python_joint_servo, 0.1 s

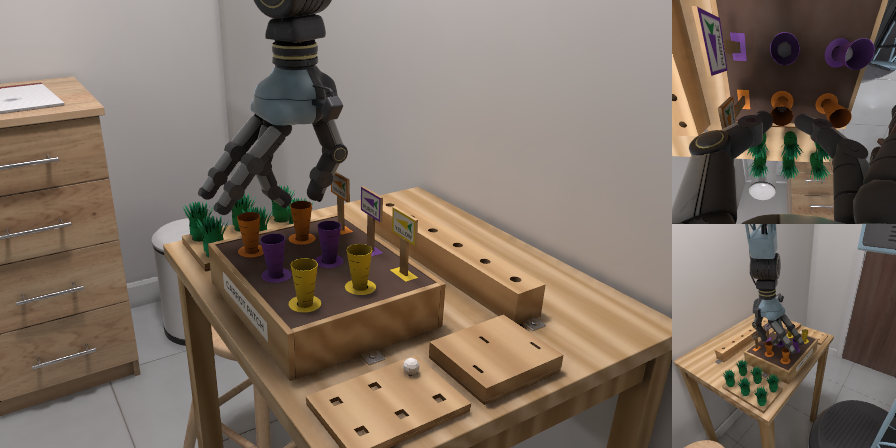R joints -56 62 -17 122 -77 -15 -67, 423 311 143, 0 0 -100, -98 -21 0, 27, tips 0 -26 176, 30 124 157, 0 24 178, -30 125 157. Torso joints 814. Camera 217 -503 472, 28 87 -42, 95 -31 0
arm.servo_j([-0.985, 1.090, -0.292, 2.132, -1.344, -0.266, -1.171])
arm.gripper.move(0.027)
arm.move_thumb(0.000, -0.026, 0.176)
arm.move_index(0.030, 0.124, 0.157)
arm.move_middle(0.000, 0.024, 0.178)
arm.move_ring(-0.030, 0.125, 0.157)
torso.move(0.814)

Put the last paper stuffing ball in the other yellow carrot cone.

arm.servo_j([-0.969, 1.050, -0.309, 2.172, -1.360, -0.274, -1.190])
arm.move_thumb(0.000, -0.027, 0.176)
